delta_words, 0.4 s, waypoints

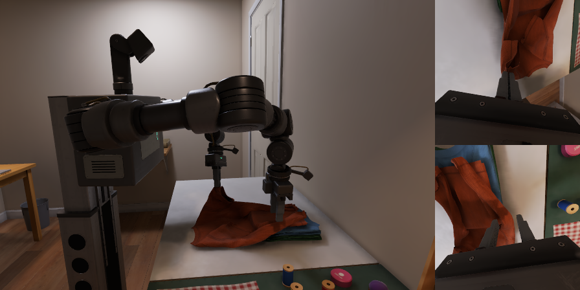R 178 352 705, -1 100 9, 12 9 -99, 39. L -8 339 948, 3 94 -34, -44 -29 -85, 2. Base. Camera 468, 0 18 98, 100 2 0

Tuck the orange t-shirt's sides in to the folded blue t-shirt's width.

R right 4 down 19 away 27 tipnear 2 ccw 7 tipright 1 L right 0 tipaway 0 close 2 B500500500
